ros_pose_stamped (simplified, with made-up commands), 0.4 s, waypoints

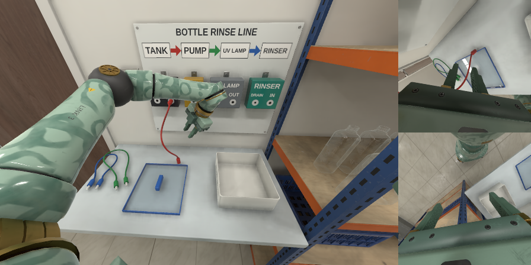R 309 -161 1274, 0 0 -100, 0 100 0, 110. L 553 317 1057, -5 49 -87, -39 -81 -44, 30. Base. Head 29 34. Camera 145 42 1390, 72 39 -57, 48 -88 0
right_pose: {position: {x: 0.3091, y: -0.1609, z: 1.2735}, orientation: {x: 0.000, y: -1.000, z: 0.000, w: 0.000}}
right_gripper: {position: 0.1100}
left_pose: {position: {x: 0.5528, y: 0.3166, z: 1.0573}, orientation: {x: -0.949, y: 0.186, z: 0.073, w: 0.245}}
left_gripper: {position: 0.0301}
base: {forward: 0.0000, left: 0.0000, turn_left: 0.000}
head: {pan: 0.499, tilt: 0.601}

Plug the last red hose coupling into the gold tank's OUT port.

right_pose: {position: {x: 0.3089, y: -0.1607, z: 1.2736}, orientation: {x: 0.000, y: -1.000, z: 0.000, w: 0.000}}
left_pose: {position: {x: 0.5596, y: 0.3131, z: 0.9715}, orientation: {x: -0.880, y: 0.336, z: 0.246, w: 0.228}}
base: {forward: -0.0001, left: -0.0001, turn_left: 0.000}
head: {pan: 0.497, tilt: 0.601}
